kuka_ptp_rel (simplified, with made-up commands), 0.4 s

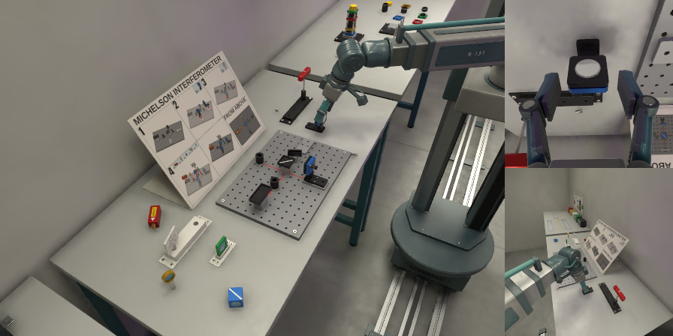R joints 56 90 28 28 -10 -76 -143, 336 -494 73, -1 -29 -96, 100 -2 -1, 61. Torso joints 685. Base. Camera 1318 -129 800, -61 -41 -68, -51 86 -6

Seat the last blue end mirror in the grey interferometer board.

PTP_REL {A1 0.24, A2 -1.29, A3 1.1, A4 1.1, A5 0.23, A6 1.40, A7 -0.52}
